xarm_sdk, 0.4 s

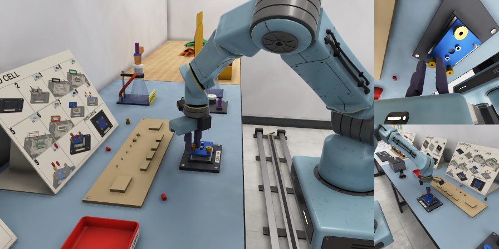R 466 -13 59, 0 -1 -100, -68 -74 0, 21. Base. Camera 381 765 459, 13 -91 -40, -99 -14 1
arm.set_servo_cartesian([466.4, -12.8, 59.0, 179.8, -0.5, -42.7])
arm.set_gripper_position(246)
base.move(0.0, 0.0, 0.0)

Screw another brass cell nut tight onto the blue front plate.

arm.set_servo_cartesian([467.7, -14.2, 59.4, 179.8, -0.5, -32.9])
base.move(0.0, -0.1, 0.0)
